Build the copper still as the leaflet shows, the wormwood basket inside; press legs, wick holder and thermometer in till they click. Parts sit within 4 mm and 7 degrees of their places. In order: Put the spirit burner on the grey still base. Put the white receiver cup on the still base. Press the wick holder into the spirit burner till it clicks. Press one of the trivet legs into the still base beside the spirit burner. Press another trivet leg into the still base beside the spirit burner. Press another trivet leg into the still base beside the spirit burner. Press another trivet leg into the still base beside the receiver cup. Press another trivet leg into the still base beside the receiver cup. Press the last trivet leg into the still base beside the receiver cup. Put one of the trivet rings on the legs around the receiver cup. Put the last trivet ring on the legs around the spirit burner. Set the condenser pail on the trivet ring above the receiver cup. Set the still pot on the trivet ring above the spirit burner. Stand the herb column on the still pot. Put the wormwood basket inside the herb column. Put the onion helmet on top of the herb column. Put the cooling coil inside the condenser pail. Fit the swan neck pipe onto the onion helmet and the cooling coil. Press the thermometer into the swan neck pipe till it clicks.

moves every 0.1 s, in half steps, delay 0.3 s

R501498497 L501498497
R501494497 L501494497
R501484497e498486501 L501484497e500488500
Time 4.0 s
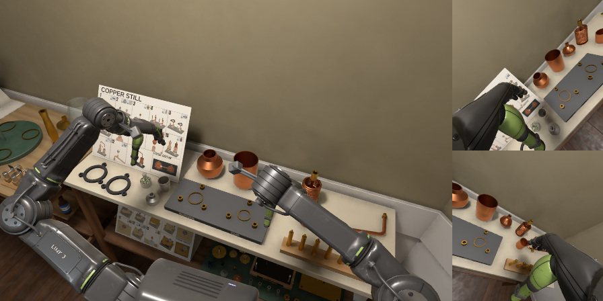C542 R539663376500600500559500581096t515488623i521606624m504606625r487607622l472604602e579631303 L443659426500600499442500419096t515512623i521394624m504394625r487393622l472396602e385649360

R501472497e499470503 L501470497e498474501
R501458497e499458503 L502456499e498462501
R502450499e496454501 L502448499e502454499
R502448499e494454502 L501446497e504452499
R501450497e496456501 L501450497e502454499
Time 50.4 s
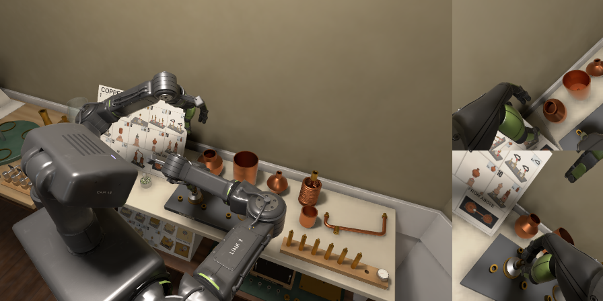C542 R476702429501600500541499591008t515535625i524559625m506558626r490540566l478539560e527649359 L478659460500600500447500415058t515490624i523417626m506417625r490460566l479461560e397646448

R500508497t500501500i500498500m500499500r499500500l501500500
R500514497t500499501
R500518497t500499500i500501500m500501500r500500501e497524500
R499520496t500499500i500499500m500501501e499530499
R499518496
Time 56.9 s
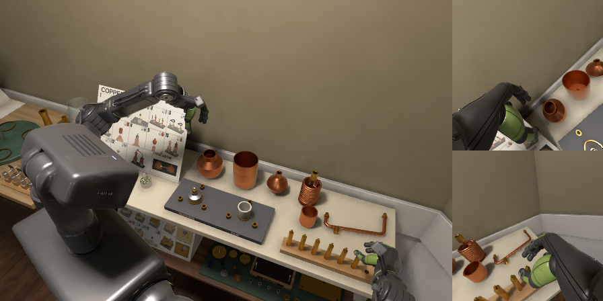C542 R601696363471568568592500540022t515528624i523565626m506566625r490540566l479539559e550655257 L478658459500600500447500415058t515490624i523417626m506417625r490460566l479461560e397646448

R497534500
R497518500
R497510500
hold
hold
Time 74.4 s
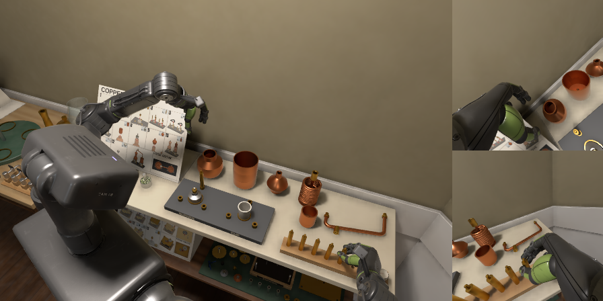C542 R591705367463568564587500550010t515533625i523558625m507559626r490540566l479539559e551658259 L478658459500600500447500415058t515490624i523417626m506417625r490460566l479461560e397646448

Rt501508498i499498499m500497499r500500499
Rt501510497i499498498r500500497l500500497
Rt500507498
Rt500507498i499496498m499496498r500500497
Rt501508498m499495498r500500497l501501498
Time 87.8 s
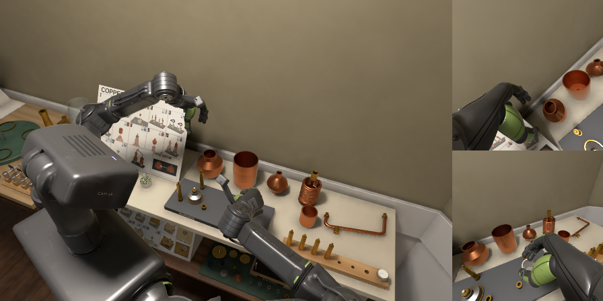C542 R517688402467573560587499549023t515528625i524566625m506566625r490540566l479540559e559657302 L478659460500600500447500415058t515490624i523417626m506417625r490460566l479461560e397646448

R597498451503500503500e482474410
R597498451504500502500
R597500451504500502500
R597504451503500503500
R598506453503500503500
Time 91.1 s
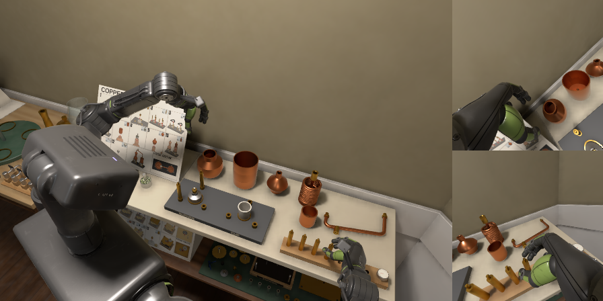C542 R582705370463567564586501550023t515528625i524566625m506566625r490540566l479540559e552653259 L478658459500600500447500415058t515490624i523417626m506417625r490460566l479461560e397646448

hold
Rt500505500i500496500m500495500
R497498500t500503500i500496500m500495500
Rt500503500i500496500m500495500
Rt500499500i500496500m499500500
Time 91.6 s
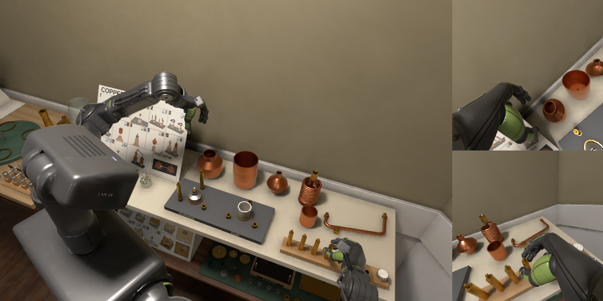C542 R582705370463567564587500550014t515533624i524562625m506562625r490540566l479540559e552652260 L478658459500600500447500415058t515490624i523417626m506417625r490460566l479461560e397646448

Ri500496500m500501499
Ri500496500
hold
Rt500506499i499499500m500498500
Rt501509498i499499499m500497499r500500497l500500498
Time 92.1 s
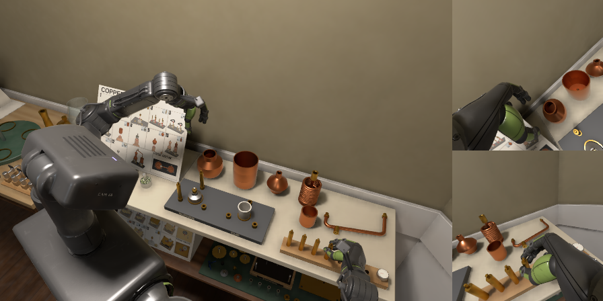C542 R582705370463567564587500550011t515532625i524557625m506560625r490540566l479540559e552652260 L478658459500600500447500415058t515490624i523417626m506417625r490460566l479461560e397646448

Rt501508498
Ri499496498m500496499r500500497l501500497
Rt501508497r500500497
Ri499495498m499495498r500500497l501501498
Rr500500497l500500498
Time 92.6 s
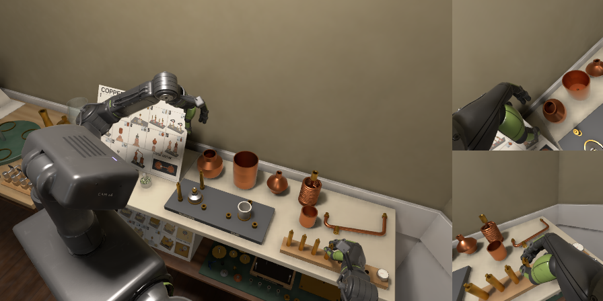C542 R582705370463567564587500550008t515535624i524557625m507560625r490540563l478540557e552652260 L478658459500600500447500415058t515490624i523417626m506417625r490460566l479461560e397646448

Rr500500497l500500498
Ri499497499l500500498
hold
Rr500501498l500501498
hold
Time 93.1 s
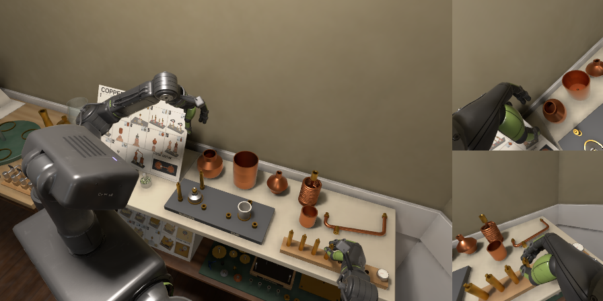C542 R582705370463567564587500550007t515535624i524556625m506559625r490540559l479540553e552652260 L478658459500600500447500415058t515490624i523417626m506417625r490460566l479461560e397646448

hold
R497484500r499502499l500501499
R497468500
R499440499
R496416498
R493400501t500509497i499495498m500495498r500501500
R487396504t500511497
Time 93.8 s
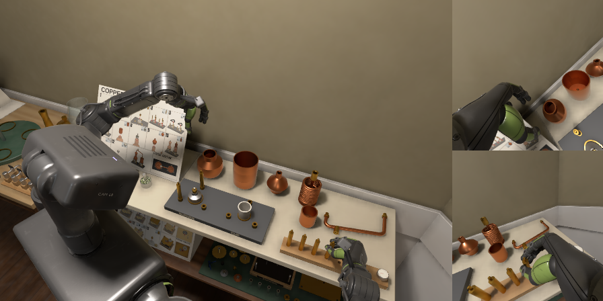C542 R582701370463567564587500550008t515535624i523556625m506559625r490542556l478542551e551651259 L478658459500600500447500415058t515490624i523417626m506417625r490460566l479461560e397646448

R465408516500494500500t501512496i499494498m500494497
R439430529500488500500
R419464539499482499500
R408494545499478499500
R405510547499474499500e518498535
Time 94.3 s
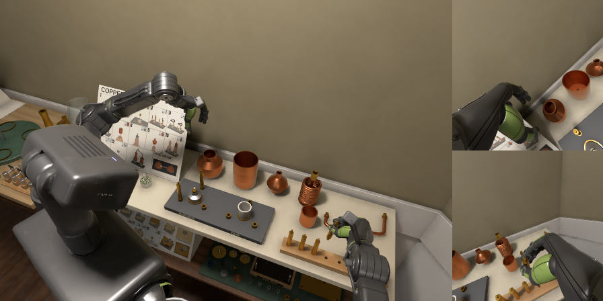C542 R577677373461567563585500552007t514535624i523556625m506559625r490543556l478542551e550647257 L478658459500600500447500415058t515490624i523417626m506417625r490460566l479461560e397646448

R405514547499474499500e520498542
R405514547499474499500e519500547
R405516547499474499500e521504555
R405514547500476500500e518502560
R402512547500476500500
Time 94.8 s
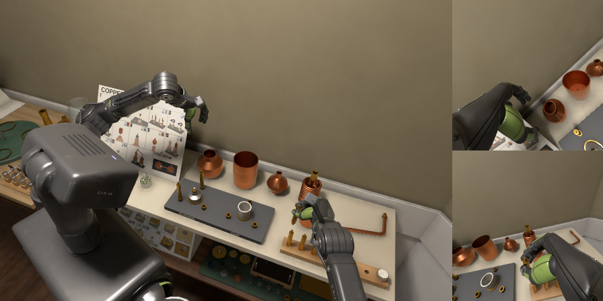C542 R553677385449569552572500569007t515536623i523556625m506559625r490543556l478542551e554646265 L478658460500600500447500415058t515490624i523417626m506417625r490460566l479461560e397646448

R403514546499474499500
R405514547499474499500
R405514547500476497500
R405514547500476497500e504506584
R403514546499476499500e499500588
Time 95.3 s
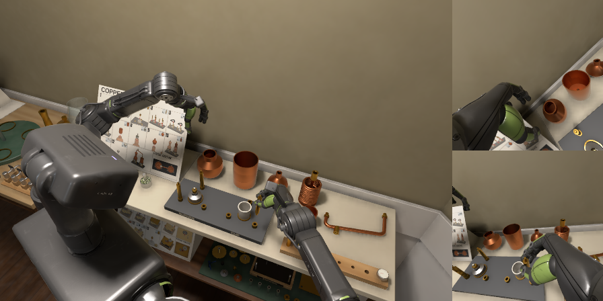C542 R527682398439570538553501585007t515536623i523556625m506559625r490543556l478542551e559647282 L478658460500600500447500415058t515490624i523417626m506417625r490460566l479461560e397646448

R406514546499476499500
R406516546499474499500
R411518545500476500500
R424526535500482500500
R444532525500490500500
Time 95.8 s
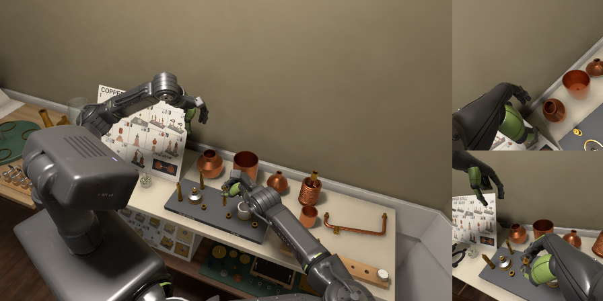C542 R501686410433571522532501595007t515536623i523556625m506559625r490543556l478542551e559649305 L478659460500600500447500415058t515490624i523417626m506417625r490460566l479461560e397647448

R467530514
R484526506501500499500
R494518500
R499510496
Rt501511497m500493497
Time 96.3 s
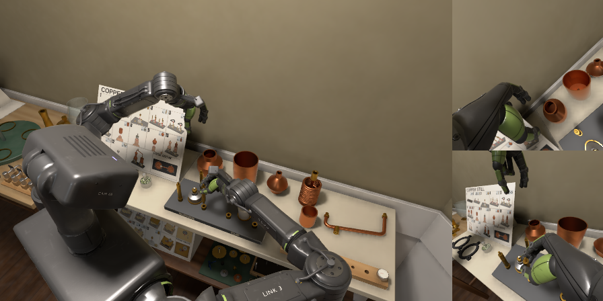C542 R485694418431571514521502598007t515536623i523556625m506559625r490543556l478542551e554654323 L478659460500600500447500415058t515490624i523417626m506417625r490460566l479461560e397647448

hold
hold
hold
hold
hold
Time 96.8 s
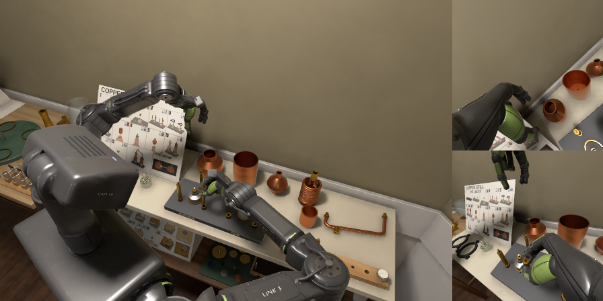C542 R485696418432572514521501598007t514535624i523556625m507559625r490543556l478542551e554656323 L478659460500600500447500415058t515490624i523417626m506417625r490460566l479461560e397647448

hold
R502498496
R503498494
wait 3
R499500499
R499504499
R499506499
R499506499
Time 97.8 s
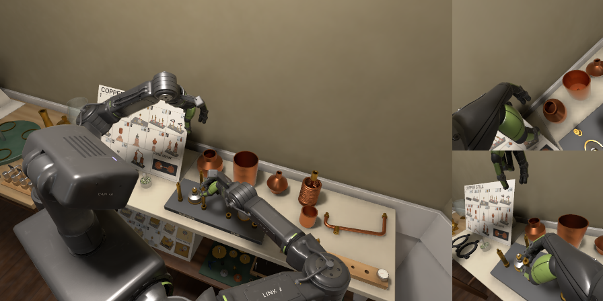C542 R485697418432572514521501598007t514535624i523556625m507559625r490543556l478542551e554656323 L478659460500600500447500415058t515490624i523417626m506417625r490460566l479461560e397647448

R499506499
R499508496501500499500
R499506496
R496506496502500496500
R496506496
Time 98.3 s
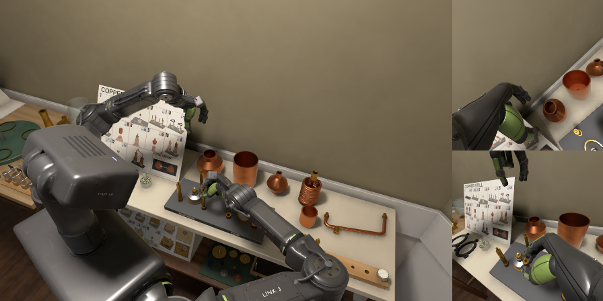C542 R485699418432572514521501598007t514535624i523556625m507559625r490543556l478542551e554657323 L478659460500600500447500415058t515490624i523417626m506417625r490460566l479461560e397647448

R497506497
R500506497
R500508497
R500506497501500499500
R500498497500500500500
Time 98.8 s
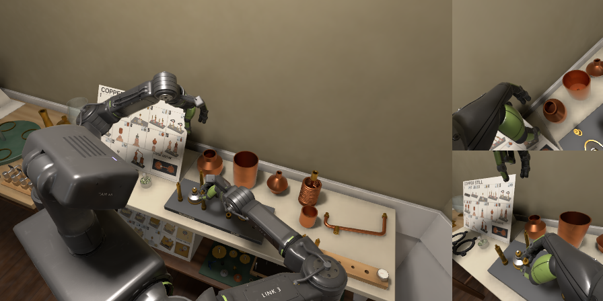C542 R484701418433573514521500598007t514535624i523555625m507559624r490543556l478542551e553659323 L478659460500600500447500415058t515490624i523417626m506417625r490460566l479461560e397647448

hold
R500498497
hold
Ri499496499m499492497
hold
